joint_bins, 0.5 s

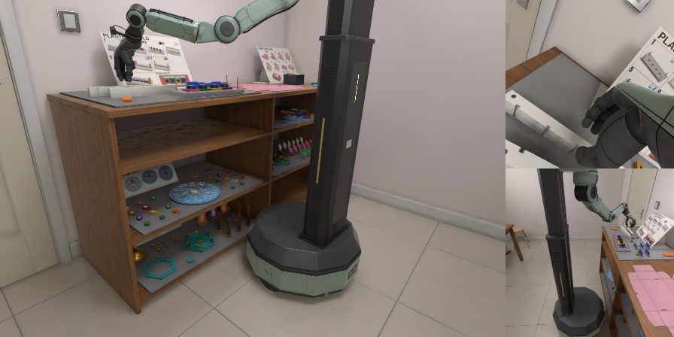R joints -53 52 51 -30 -81 54, 614 561 964, -1 0 -100, 100 -3 -1, 32, tips 20 31 149, 30 81 150, 8 82 150, -13 49 80. Torso joints 665. Base. Camera -679 1173 1045, 62 -70 -35, -74 -67 2

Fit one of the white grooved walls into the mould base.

127 128 114 125 140 136 70 128 128 128 128 128 128 128 128 128 128 128 128 128 128 128 128
